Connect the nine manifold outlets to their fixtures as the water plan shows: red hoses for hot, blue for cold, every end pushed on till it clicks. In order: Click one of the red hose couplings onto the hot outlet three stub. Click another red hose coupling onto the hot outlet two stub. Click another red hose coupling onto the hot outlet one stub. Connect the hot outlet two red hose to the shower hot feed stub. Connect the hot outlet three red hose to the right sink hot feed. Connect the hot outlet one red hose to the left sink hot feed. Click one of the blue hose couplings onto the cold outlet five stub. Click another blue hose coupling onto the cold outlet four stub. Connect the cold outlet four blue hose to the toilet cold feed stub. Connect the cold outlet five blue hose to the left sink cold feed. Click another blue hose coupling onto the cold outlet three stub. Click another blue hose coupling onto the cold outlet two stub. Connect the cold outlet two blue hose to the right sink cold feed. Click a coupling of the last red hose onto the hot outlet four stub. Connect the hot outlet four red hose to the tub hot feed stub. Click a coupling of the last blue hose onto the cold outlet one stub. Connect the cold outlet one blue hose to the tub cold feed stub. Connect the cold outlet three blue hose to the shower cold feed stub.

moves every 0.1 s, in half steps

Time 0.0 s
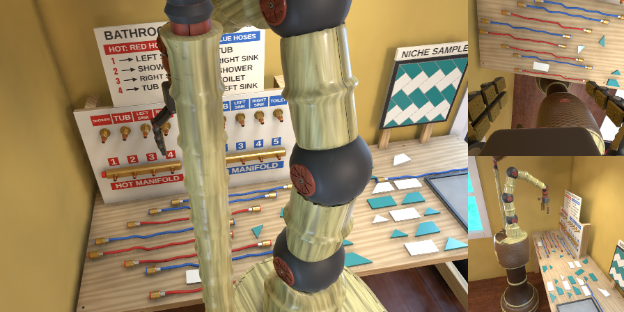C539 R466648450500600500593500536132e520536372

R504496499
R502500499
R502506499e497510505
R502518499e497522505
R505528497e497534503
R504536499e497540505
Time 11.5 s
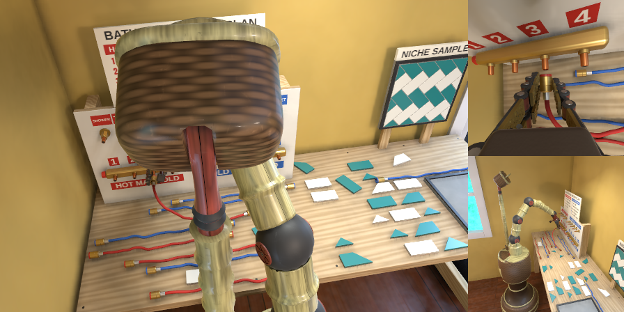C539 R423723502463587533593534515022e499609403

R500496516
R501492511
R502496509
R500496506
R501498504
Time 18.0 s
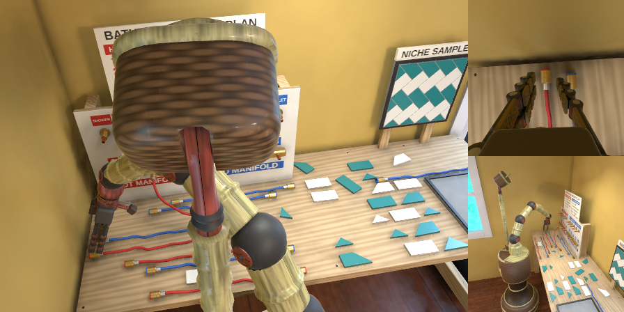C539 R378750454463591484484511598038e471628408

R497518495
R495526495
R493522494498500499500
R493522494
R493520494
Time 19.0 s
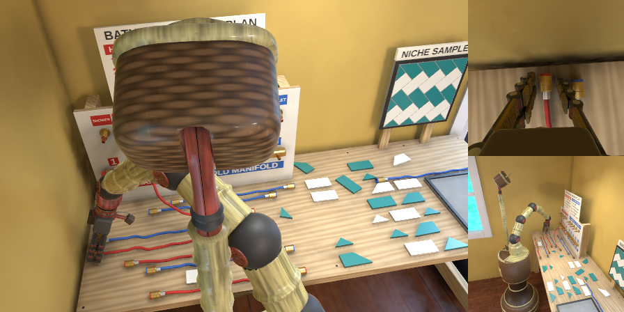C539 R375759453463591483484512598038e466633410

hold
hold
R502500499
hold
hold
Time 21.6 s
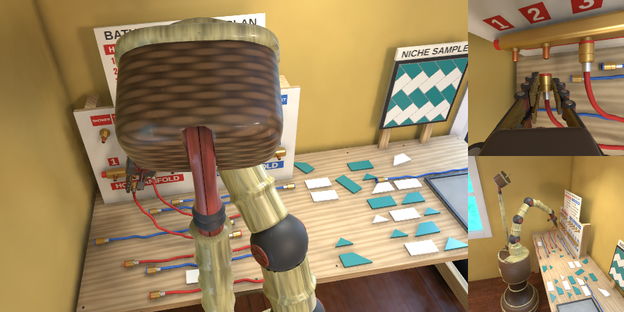C539 R407723494462587532592534517022e492611402

R502496507
hold
hold
hold
hold
R501494511500502500500
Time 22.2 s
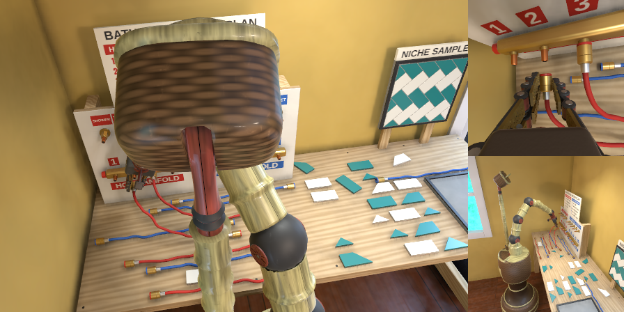C539 R407723495463587533593534515022e492611402

R501490521
R499490527
R500494523
R499494518
R501496513
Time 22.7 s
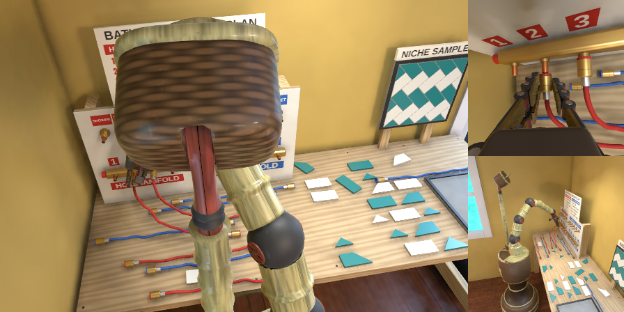C539 R406722501463587533593534514022e490613405

R499496510
R502496507
hold
hold
R503496503
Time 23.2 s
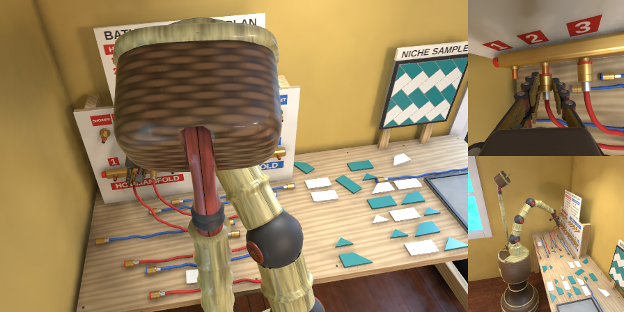C539 R405723502463587533593534515022e490613406

R502496507
R501496513
R500496515
R500496516
R500496515
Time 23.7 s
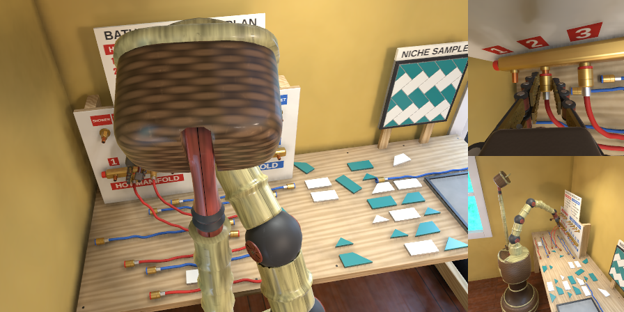C539 R405722504463587533593534515022e489614408

R500496516
R499496520501502502500
R498496522
R499496527
R498496522
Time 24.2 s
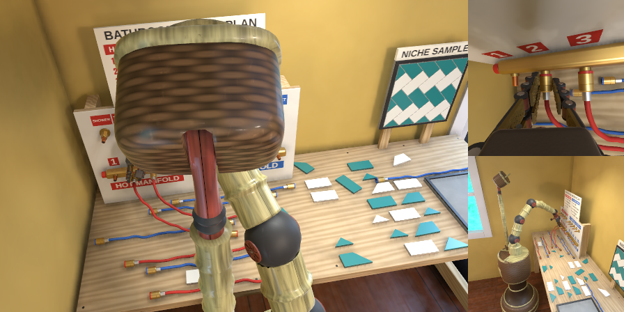C539 R405722506463587532593534514022e489616410

R502496499502502501500
hold
hold
R504496499
hold
hold
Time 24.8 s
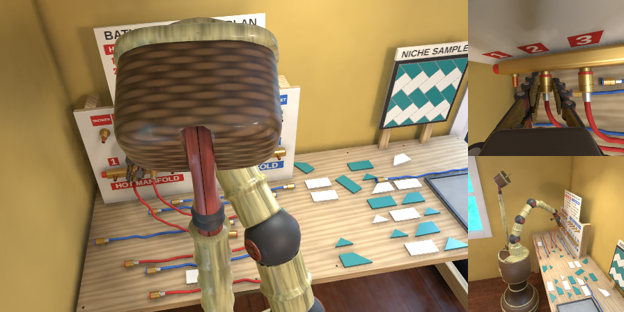C539 R405722506463587532593534514022e489615409

R504496499502502501516
hold
hold
hold
hold
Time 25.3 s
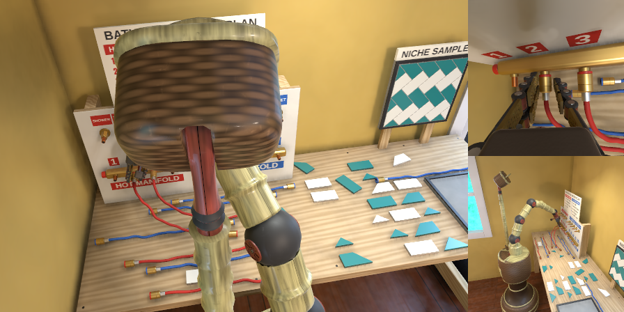C539 R405723506463587533593534514031e489615409

hold
R505490497
R513474491
R521456476502494501500
R525446453503476497500
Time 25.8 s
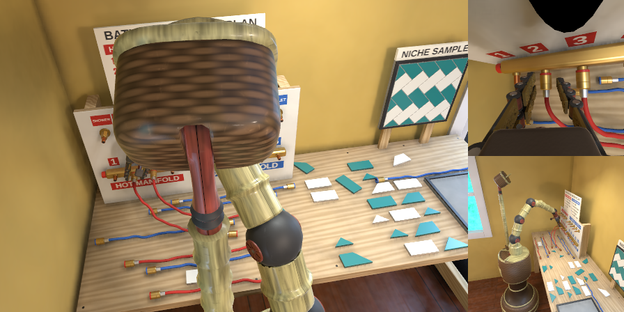C539 R407719504463587533593534515038e492612406

R525454426502458494500
R519478404502442492500
R512506390504436491500
R505532386505432489500
R503546391506432491500
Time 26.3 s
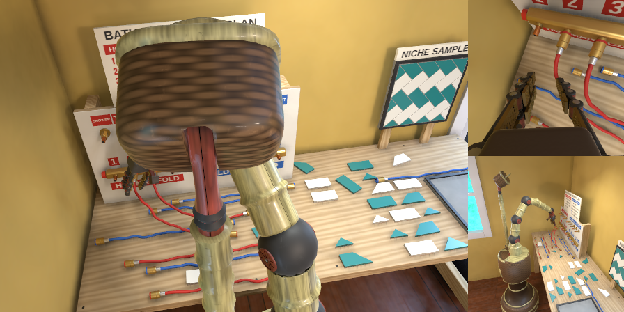C539 R410715481457588518577526558038e499606396

R503560400506430493500
R508568407506430493500
R509572416506432493500
R508576420507432496500
R509576424509432496500
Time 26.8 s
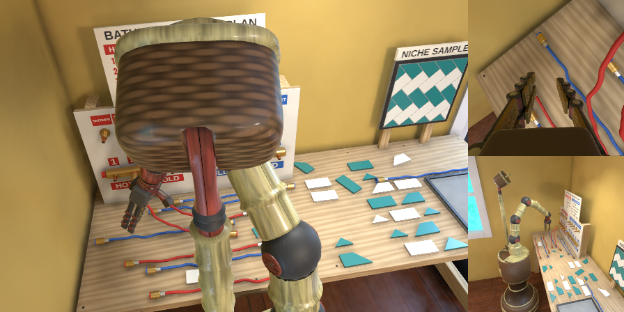C539 R411733458457590497532518593038e497609395

R510574430509434498500
R508562444507444498500
R505550458504456499500
R501534473504470501500
R500522485502484501500
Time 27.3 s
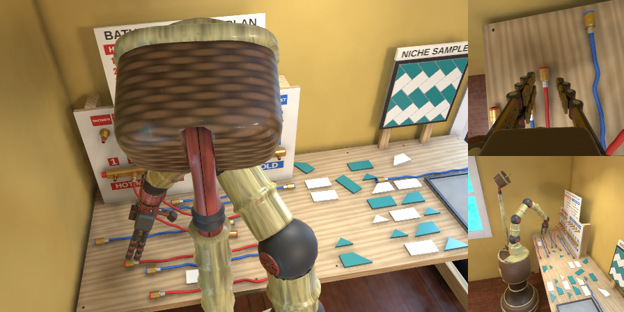C539 R412749445463592485488512599038e491614399

R499506496502494501500
R501498498500498500500
R502496499
hold
hold
R501504498
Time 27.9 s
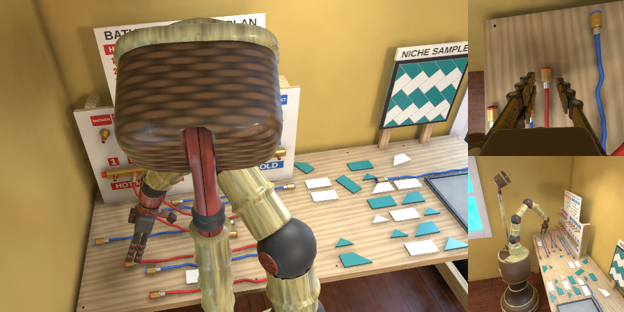C539 R411750445463592484485511598038e490615400

R495514497
R493522494
R491522494
R491522494498500499500
R491520494
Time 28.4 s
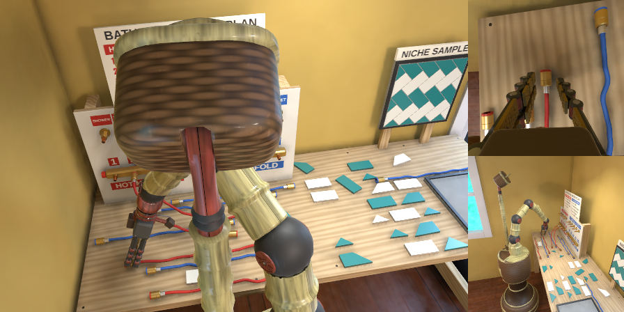C539 R409756444464592484485512598038e486618402

R493518496
R495514497
R499508498
R501504496499500502462
hold
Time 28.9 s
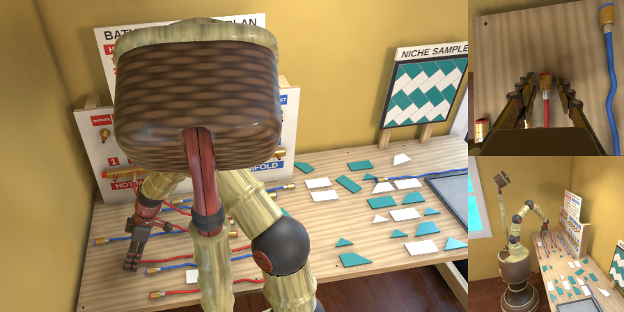C539 R407759443463592483485512598038e484620403

hold
hold
hold
hold
hold
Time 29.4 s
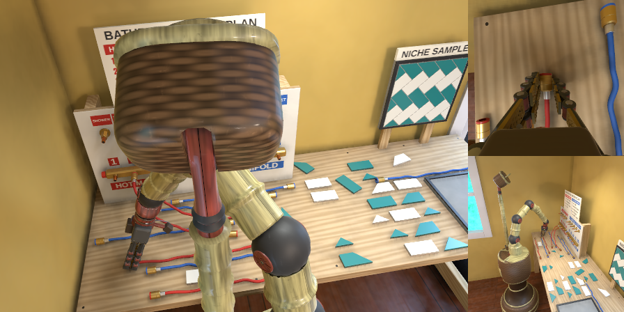C539 R407759443463591483485512598023e484620403

hold
R502498501502500501500
hold
hold
R499486502502512501500
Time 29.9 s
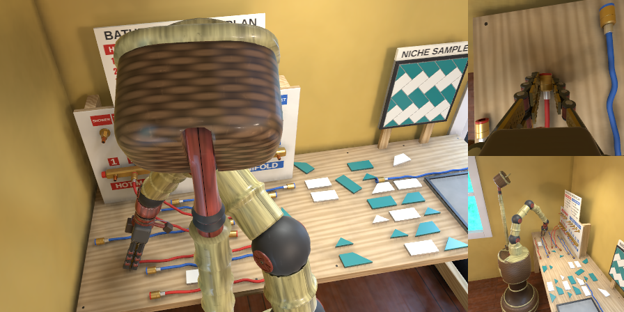C539 R407759443463591483486512598022e484620403

R493472504502526501500
R477450510504542501500
R461436521504552499500
R454428542506558500500
R453428560506562500500
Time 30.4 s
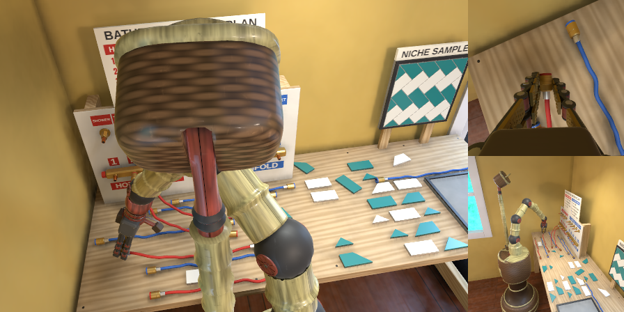C539 R401750446461592498517510598022e486614396

R459430580504564499500
R467430597504566499500
R477436606504568499500
R485438606507570498500
R489444598507572498500
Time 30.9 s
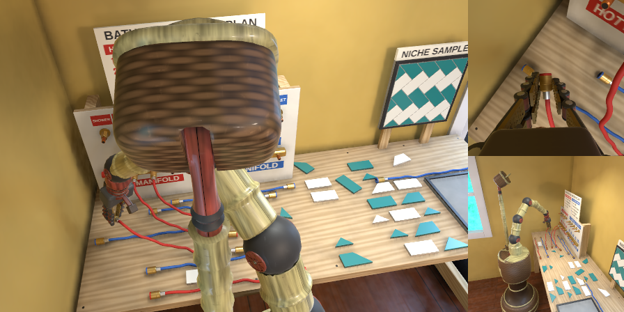C539 R392733472470592524571505570022e482613398

R490448588505572495500
R490458572505568495500
R490466555505560495500
R492476537503546497500
R495484526502530499500
